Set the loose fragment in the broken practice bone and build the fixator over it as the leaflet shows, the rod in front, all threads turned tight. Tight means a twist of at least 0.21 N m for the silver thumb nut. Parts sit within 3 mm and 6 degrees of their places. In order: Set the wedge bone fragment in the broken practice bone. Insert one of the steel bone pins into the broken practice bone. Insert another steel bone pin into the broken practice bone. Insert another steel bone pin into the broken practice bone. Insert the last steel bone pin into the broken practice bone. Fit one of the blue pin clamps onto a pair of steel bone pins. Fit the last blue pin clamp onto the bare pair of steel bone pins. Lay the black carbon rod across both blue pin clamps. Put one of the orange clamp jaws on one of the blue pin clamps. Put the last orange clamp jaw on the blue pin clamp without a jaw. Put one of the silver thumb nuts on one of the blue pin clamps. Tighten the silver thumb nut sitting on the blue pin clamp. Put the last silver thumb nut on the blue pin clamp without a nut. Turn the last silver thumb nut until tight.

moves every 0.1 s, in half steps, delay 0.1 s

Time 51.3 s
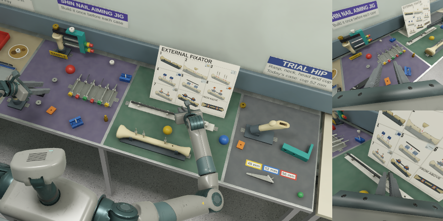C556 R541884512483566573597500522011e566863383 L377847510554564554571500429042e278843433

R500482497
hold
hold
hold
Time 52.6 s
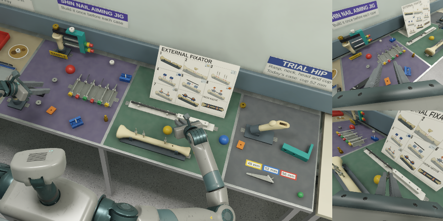C556 R535877486474566570594499535011e576858361 L377847510554564554571500429042e278843432

R474492387502482501500e529444399
R481500414500486500500e521450421
R486506442500490500500
R491510470
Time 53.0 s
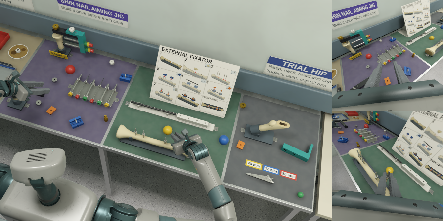C556 R531876467467566568590498545011e581849343 L377847510554564554571500429042e278843433

R496512486
R498508496499498502500
hold
hold
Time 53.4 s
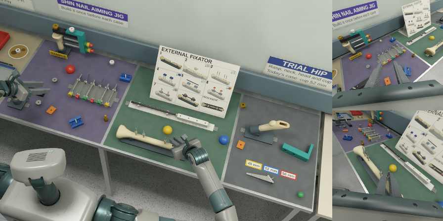C556 R529878463465566567588499547011e582847339 L377847510554565554571500429042e278843433

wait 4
R498500499
R498504499
R498506499
R501508498
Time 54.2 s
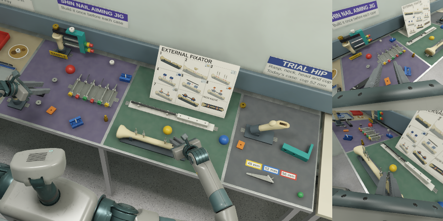C556 R529878463465566566588499547011e582847339 L377847510554565554571500429042e278842433

R501514498
R500522497
R498526499
R498526499
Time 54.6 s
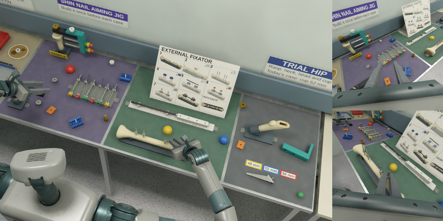C556 R529881463465566566588499547011e581848339 L377847510554565554571500429042e278842433

R498520499
R498514499
hold
hold
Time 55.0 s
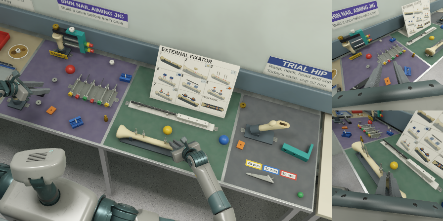C556 R529885463465566566588499547011e581850339 L377847510554565554571500429042e278842433

hold
hold
R501500498500500500515
hold
R501498498
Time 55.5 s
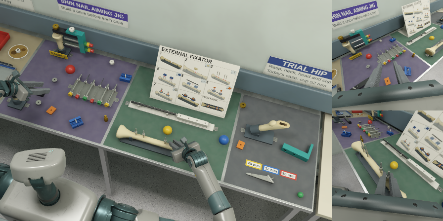C556 R529885463465566566588499547025e581850339 L377847510554565554571500429042e278842433

R498496499
R500494497 L501500496500500500504
R501486493 L510514491500502500500
R503474490 L524532486500506500511
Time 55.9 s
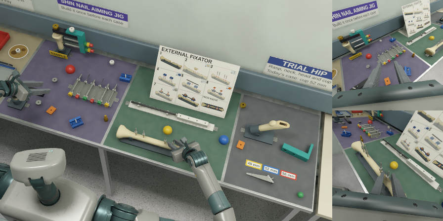C556 R529885463465566566588499547026e581850339 L377848510554565554571500429046e278843433

R510450485501504498500 L545560477499512502500
R518428481502508501500 L560580469499516502509
R531406482502514501500 L572596464499520502500
R541390485502522501500 L574600460499520502500
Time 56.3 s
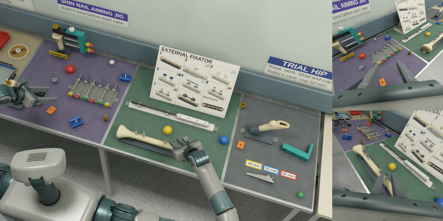C556 R533874460468566568590499543026e583842335 L387861506558566548564500423066e282851433

R552380491502530501500 L577602460497520503500
R554382495503534503500 L576602459497520503500
R549396497503532503500 L569592464497518503500
R538418498502526501500 L558580468499514502500
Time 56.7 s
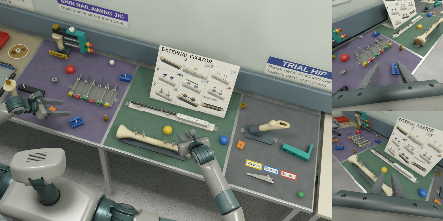C556 R542854459481565574597500526026e585833333 L401879499562567540554500416066e289864434

R523448498 L540556476499510502500
R510476498 L524534484
L511514493500504500500
hold
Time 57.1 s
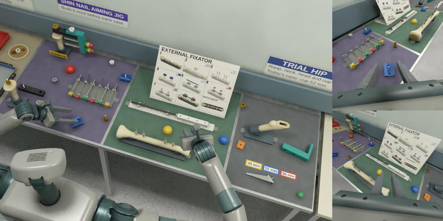C556 R545847459485565575598500519026e585831334 L407887496563568537551500414066e293870433

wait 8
R497498497
hold
hold
R498498499
hold
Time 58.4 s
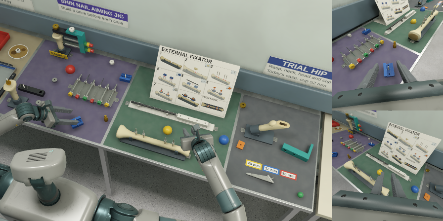C556 R545847459485564575598500519026e585831334 L407887496564568537550500413066e293870433

L500500497
L501510498
L504522501
L507540504
L512552505
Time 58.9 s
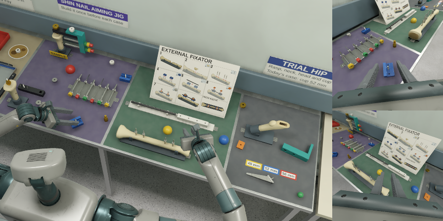C556 R545847459485564575598500519026e585831334 L407890496564568537550500413066e294871433

L512554505
L507548504
L504532501
L500520500
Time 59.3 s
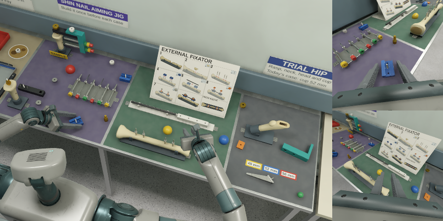C556 R545847459485564575598500519026e585831334 L409899497564568536550500413066e296876430

hold
hold
hold
L498498499500500500460
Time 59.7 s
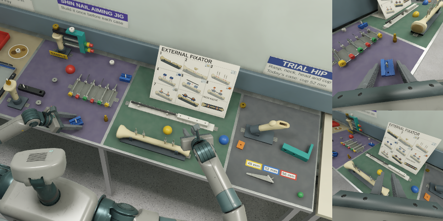C556 R545847459485564575598500519026e585831334 L409901497564568537550500413066e296877429

L498498499500500500460
L498498499500500500460
L498498499502500501490
L498496499502500501490
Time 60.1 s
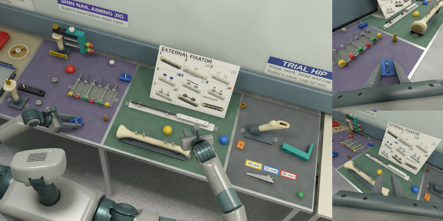C556 R545847459485564575598500519026e585831334 L409901497564568537550500413043e296877430

L498484499500500500490
L500470497
L500448497
L498434499
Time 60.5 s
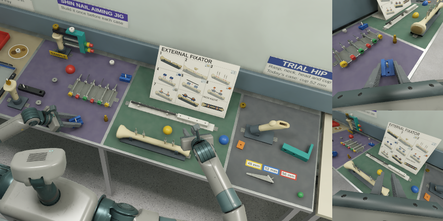C556 R545848459485564575598500519026e585831334 L409898497564568536550500413044e296876430

L500436500
L500448500
L498470499
L498484499
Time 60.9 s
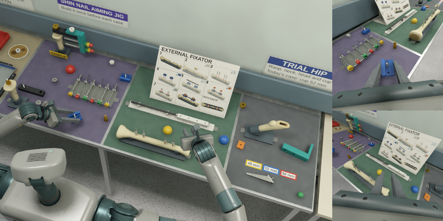C556 R545847459485564575598500519026e585831334 L410888497564568537550500413044e296873435

hold
hold
hold
L514484493500506500500
L531466487500512500500
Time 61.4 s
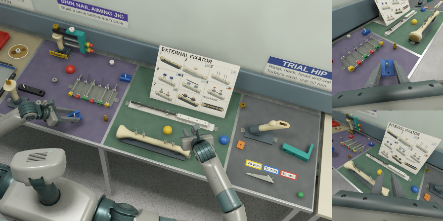C556 R545847459485564575598500519026e585831334 L410887497564568536550500413044e296872435

L561446480500522500500
L581434474500528500500
L602430468501532498500
L612434466501532498500
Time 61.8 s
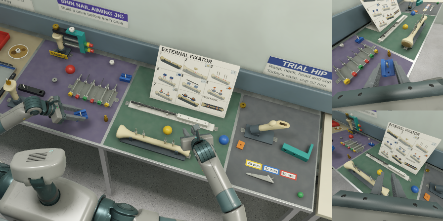C556 R545847459485565575598500519026e585831334 L421878494568568528538500407044e304871444

L620444462500532500500
L623450462500532500500
L624456463500530500500
L626460461500530497500
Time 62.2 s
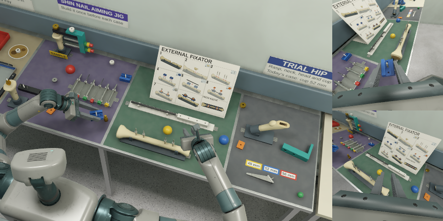C556 R545848459485565575598500519026e585831334 L442869488572568514519500402044e323870458

L626466461500530497500
L626472461501530498500
L626480461501532498500
L624488460501532498500
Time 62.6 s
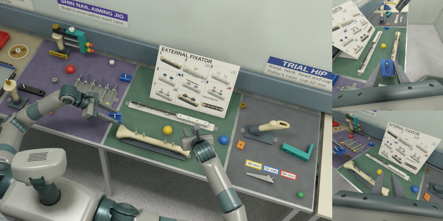C556 R545848459485565575598500519026e585831334 L465863481573568500500500400044e345868468

L618500461500534500500
L609514463500534500500
L584526471501530498500
L559532479500522497500
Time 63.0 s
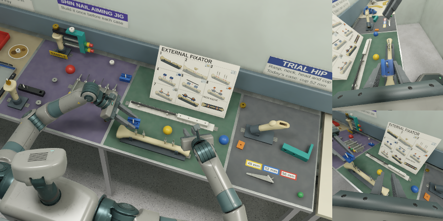C556 R545848459485565575598500519026e585831334 L487864474571568484479500402044e366865472

L529528487500512497500
L509520495
L500510497
hold
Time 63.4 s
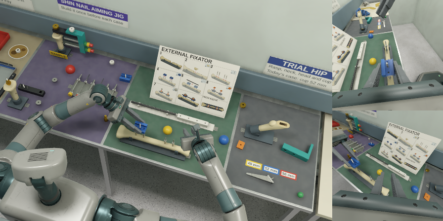C556 R545848459485564575598500519026e585831334 L492869472571567479471500404044e373866471

hold
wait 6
L494496501
hold
hold
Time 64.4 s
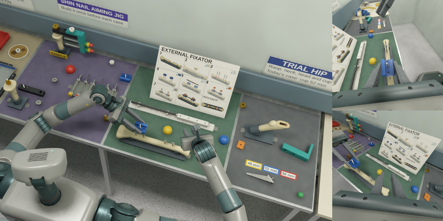C556 R545848459485564575598500519026e585831334 L492870472571567479472500404044e373867471

hold
hold
L497500500500502500500
L496504499
L496506499
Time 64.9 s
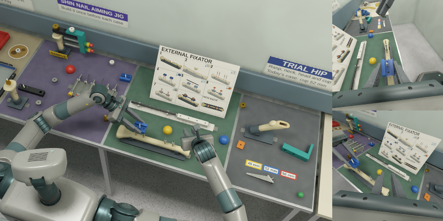C556 R545848459485564575598500519026e585831334 L492870473571568478471500404044e372867471

L496506499
L496510499e504512493
L497516497
L497524497
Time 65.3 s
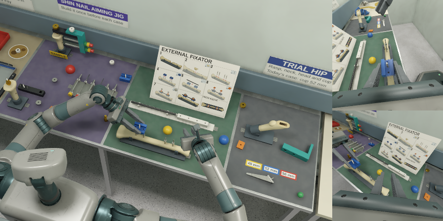C556 R545848459485564575598500519026e585831334 L492872473570568478471500404044e372868470

L498528499
L497528500
L498524499
L498516499
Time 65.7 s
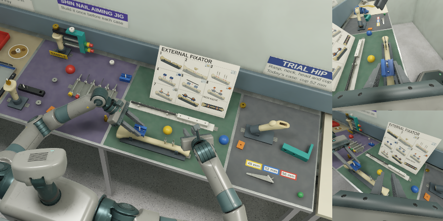C556 R545848459485564575598500519026e585831334 L492877473570567478471500404044e372871468

L498510499
hold
hold
hold
L497500500500500500515
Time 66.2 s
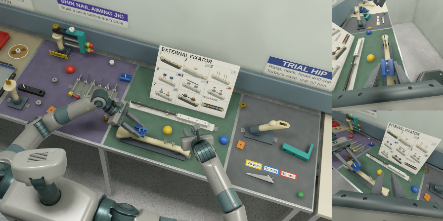C556 R545847459485564575598500519026e585831334 L492879473570568478471500404044e371872468

L498498499
L498498499
hold
L496494499
L494488501
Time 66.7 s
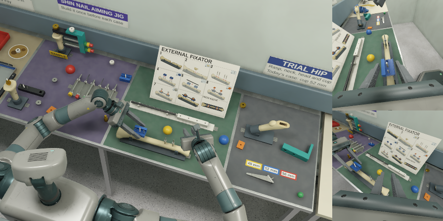C556 R545848459485564575598500519026e585831334 L492879473570568478471500404059e371872468

L489474501
L483454502
L479432503
L479414503
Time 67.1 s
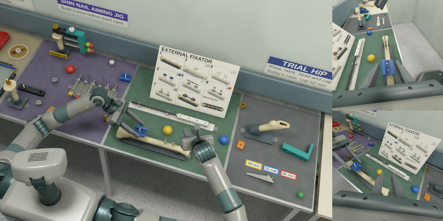C556 R545848459485564575598500519026e585831334 L491876473570568478471500404059e371870469

L483414504
L489426501
L496452499
L497474497
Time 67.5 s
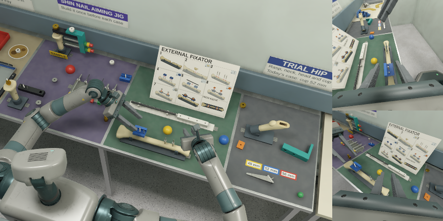C556 R545848459485564575598500519026e585831334 L488861474570568478471500404059e371862473

hold
hold
hold
hold
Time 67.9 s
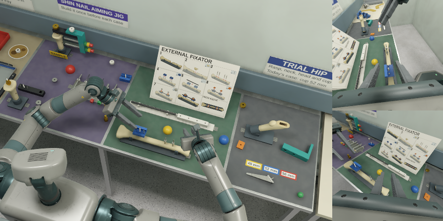C556 R545848459485564575598500519026e585831334 L488858474570568478471500404059e371860474

B501503493
B503509481
B505515467
B507520455
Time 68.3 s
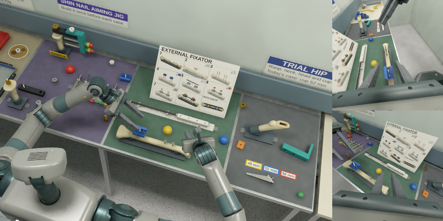C556 R547848456488564576599500515026e584831331 L491858472569568476467500406059e373860476

B509524444
B511528435
B512531429
B513532426
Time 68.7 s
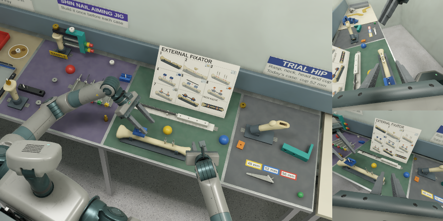C556 R556848439502564576600500498026e571831311 L503858465564568464451500413059e387860489

B513532425
B513531428
B511529433
B510526440
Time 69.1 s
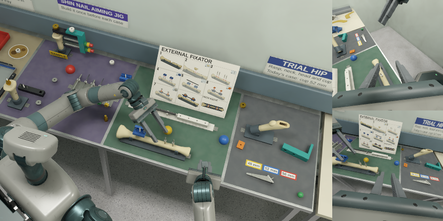C556 R562847416518564574597500476026e549831288 L517858454555568450433500426059e409860502

B508521449
B506516461
B504511474
B502506488
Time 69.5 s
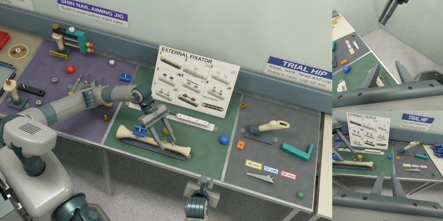C556 R563848401528564571593500463026e531831274 L524859444547568443423500436059e425860507

R497498500
hold
hold
hold
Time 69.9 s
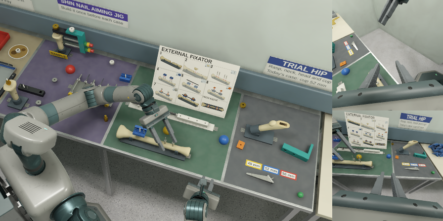C556 R564848400529564571592500462026e528831273 L524858443546568443423500437059e428860508

hold
L493500512500494500500
L487504525502488501503
L480510549505478504500
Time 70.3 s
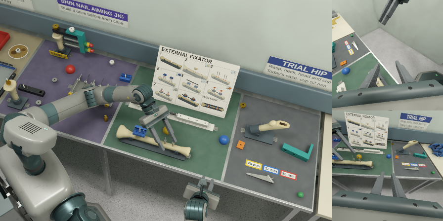C556 R564848400529564571592500462026e528831273 L524859444547568444424500435059e427860509

L472514568506468505500
L467516584506460508500
L463518589506458508505
L462518593506456508500
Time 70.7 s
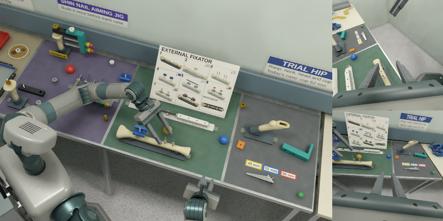C556 R563848400529564571592500462026e528831273 L519861457555571456438500421067e419861514

L462520593505456509500
L460520595505456509500
L459520593504456511505
L459520593504456511500e455502517
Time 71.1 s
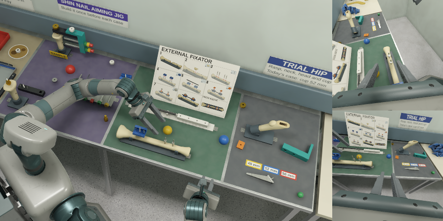C556 R563848400529564571592500462026e528831273 L513865473560576474462499408072e409861519

L459520593504456511500e459502515
L459520593502456510500
L456520594502454510505
L456518594501456511500
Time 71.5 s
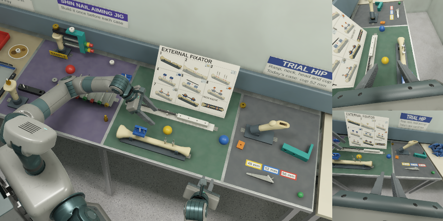C556 R563848400529564571592500462026e528831273 L506869490560580492488499401077e401861522

L455520592501456511500
L456520591501456511500
L455520592500454510505
L453518591498456512500
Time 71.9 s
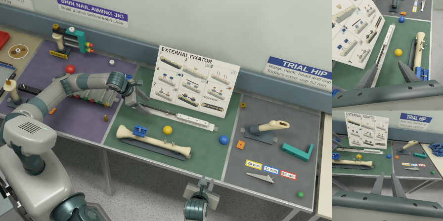C556 R563848400529564571592500462026e528831273 L499873506554584508516499401082e394860525

L453520591497456510500
L454520589497456510500
L454520589497454510500
L453518588497454510500
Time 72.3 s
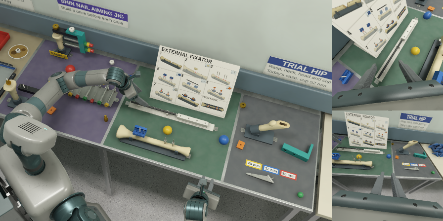C556 R563848400529564571592500462026e528831273 L491877523545587520542499409082e389859526

L453518588495456509500e481486510
L453518588495456509500e476474516
L453520588494456508500
L453518585494456508500
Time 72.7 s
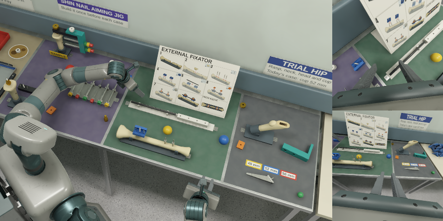C556 R563848400529564571592500462026e528831273 L483881539533590528565499424082e385857528

L453520585494456508500
L453518585492456506500e490474512
L454518584492456506500e488470514
L451518584491456505500e493472512
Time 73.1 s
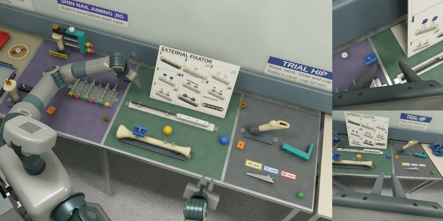C556 R563848400529564571592500462026e528831273 L475884554521593530583499445082e382854530

L454518581492456504500
L458516572492460504500
L466512560495468503500
L475508542496478502500
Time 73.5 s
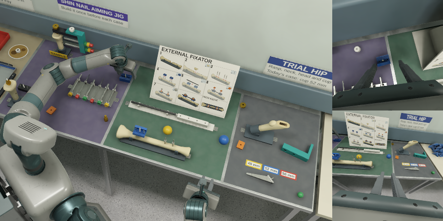C556 R563848400529564571592500462026e528831273 L468888568510595529595499468082e381850532

L484504526499486502500
hold
L496498505
hold
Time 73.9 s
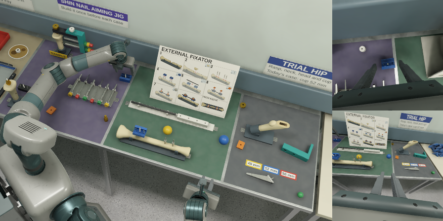C556 R563848400529564571592500462026e528831273 L465889573507596528597500476082e382849532

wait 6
L500500497
hold
hold
hold
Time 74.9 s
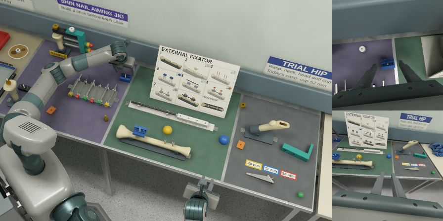C556 R563848400529564571592500462026e528831273 L465889573507596528597500476082e382849532

L498508499
L499522502
L500540503
L501552506
L500554503
